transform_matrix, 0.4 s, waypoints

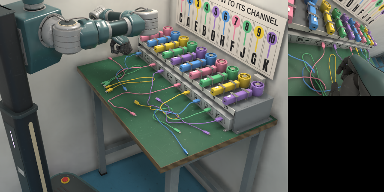R 475 -14 117, -7 1 -100, 48 -88 -4, 11, tips 17 29 107, 17 66 108, 7 43 74, -10 40 66, -21 39 59. Base. Camera -626 -1095 892, 64 54 -55, 65 -76 0
matrix: 0.877 0.476 -0.070 0.475 0.478 -0.878 0.007 -0.014 -0.058 -0.040 -0.998 0.117; gripper: 0.011; thumb: 0.017 0.029 0.107; index: 0.017 0.066 0.108; middle: 0.007 0.043 0.074; ring: -0.010 0.040 0.066; little: -0.021 0.039 0.059
base: 0.000 0.000 0.000

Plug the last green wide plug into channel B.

matrix: 1.000 -0.009 0.007 0.456 -0.009 -0.999 0.039 -0.018 0.007 -0.039 -0.999 0.110
